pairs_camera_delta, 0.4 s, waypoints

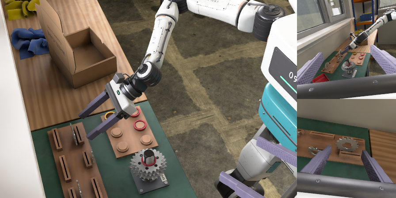R -194 83 1333, -76 61 21, -36 -68 64, 83. L 213 135 930, -71 -41 58, 70 -49 52, 128. Camera 1099, 0 -69 -73

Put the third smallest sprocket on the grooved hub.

R: position x=-33 y=+28 z=+11 rotation rx=+0.0 ry=-0.4 rz=-0.3 | L: position x=+0 y=+0 z=+0
